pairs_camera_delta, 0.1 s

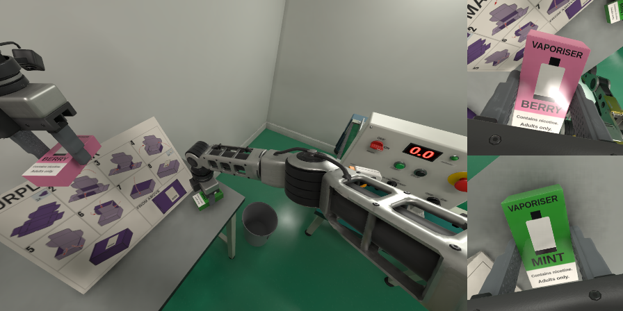R -95 147 616, 0 71 70, 57 58 -59, 52. L -299 2 299, 0 71 71, 100 0 0, 52. Base. Head 0 45. Camera 564, 0 -71 -71

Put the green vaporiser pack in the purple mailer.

R: position x=+1 y=+1 z=+1 rotation rx=+0.3 ry=-0.1 rz=+0.1 grip=-10 | L: position x=+0 y=-1 z=+1 grip=-10 | base forward=+0 left=+0 turn_left=+0.0
